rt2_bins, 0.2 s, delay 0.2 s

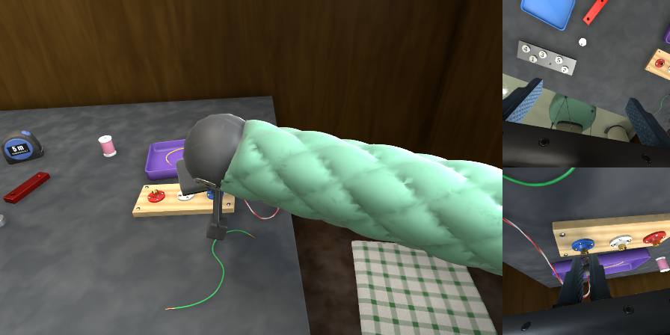R 781 -347 49, 70 7 -71, -10 100 0, 10. L 779 23 308, 0 0 -100, 0 -100 0, 110. Camera 310 -350 394, 82 -11 -56, -17 -98 -5

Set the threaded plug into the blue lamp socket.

0 128 128 126 128 128 128 255 128 128 128 128 128 128 0
